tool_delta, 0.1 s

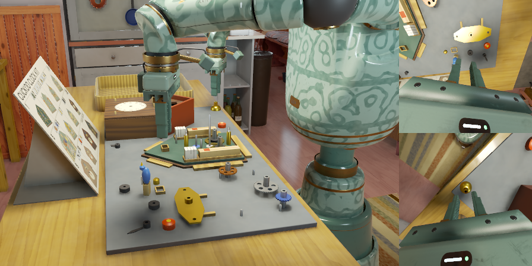R 55 396 1415, 0 100 0, -31 0 -95, 29. L -72 296 780, 0 100 0, -15 0 -99, 22. Base. Camera 475, 0 36 93, 100 1 0

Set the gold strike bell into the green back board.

R500500500 L500500500500499500500 B500500500
